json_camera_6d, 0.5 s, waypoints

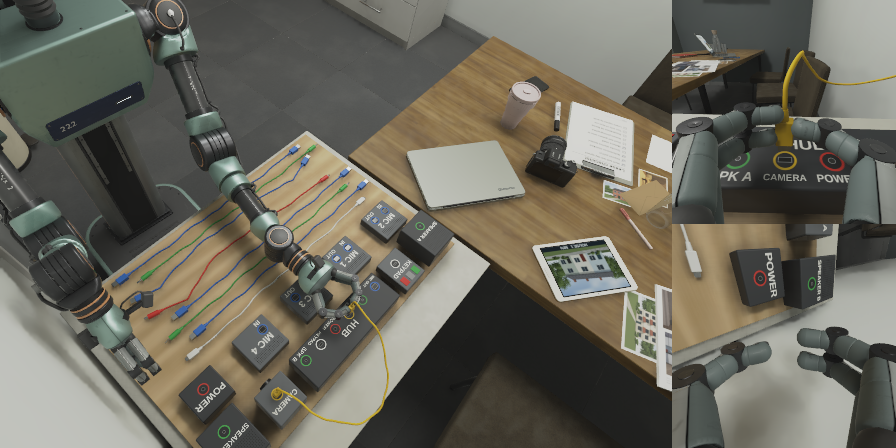R -341 265 788, 38 81 44, 59 16 -79, 21, tips 0 -19 130, 12 19 131, -12 19 131. L 40 188 966, 75 60 -28, -66 62 -42, 8, tips 0 15 129, 12 -8 129, -12 -13 130. Base. Camera 1006, 8 -53 -84
{"right": {"position": [-0.341, 0.265, 0.788], "rotation": [0.712, -0.562, 0.421, 0.591, 0.157, -0.791], "gripper": 0.021, "thumb": [0.000, -0.019, 0.130], "index": [0.012, 0.019, 0.131], "middle": [-0.012, 0.019, 0.131]}, "left": {"position": [0.040, 0.188, 0.966], "rotation": [0.082, -0.498, -0.863, -0.657, 0.624, -0.423], "gripper": 0.008, "thumb": [0.000, 0.015, 0.129], "index": [0.012, -0.008, 0.129], "middle": [-0.012, -0.013, 0.130]}, "base": [0.000, 0.000, 0.000]}

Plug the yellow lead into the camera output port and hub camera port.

{"right": {"position": [-0.340, 0.265, 0.788], "rotation": [0.712, -0.562, 0.421, 0.591, 0.157, -0.791], "gripper": 0.021, "thumb": [0.000, -0.020, 0.129], "index": [0.012, 0.019, 0.131], "middle": [-0.012, 0.020, 0.131]}, "left": {"position": [0.039, 0.186, 0.965], "rotation": [0.082, -0.499, -0.863, -0.657, 0.624, -0.423], "gripper": 0.000, "thumb": [0.000, 0.003, 0.122], "index": [0.012, -0.001, 0.125], "middle": [-0.012, -0.003, 0.125]}, "base": [0.000, 0.000, 0.000]}
